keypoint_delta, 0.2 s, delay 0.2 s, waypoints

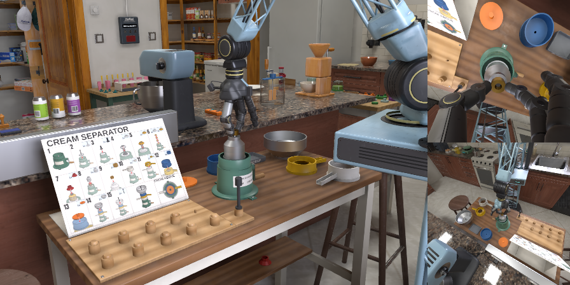R 64 348 1369, 0 100 5, 53 -4 85, 25, tips 0 -27 175, 30 95 176, 0 22 176, -30 99 175. Base. Camera 573, -1 28 96, 100 3 0

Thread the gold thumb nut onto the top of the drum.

R495502501501500528514501465t500511497i500500500m500481493r500500500 B500500500
